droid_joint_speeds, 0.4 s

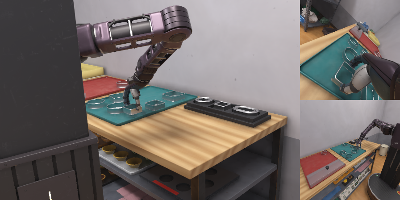R joints 70 126 -107 125 93 -20 -18, 224 -431 47, 0 0 -100, 99 13 0, 55, tips 13 7 104, 20 75 105, 5 75 105, -8 34 52, -17 33 47. Torso joints 617. Base. Camera -842 104 428, 83 -48 -29, -51 -86 -5

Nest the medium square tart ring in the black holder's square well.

[0.05, 0.30, 0.31, -0.21, 0.41, -0.32, -0.08, 0.51, -0.002, 0.002, 0.000, 0.000, 0.000, 0.000, 0.000, 0.000, 0.000, 0.000, 0.000, -0.003, -0.002, 0.000, -0.003, 0.001, 0.000, 0.000, 0.000]
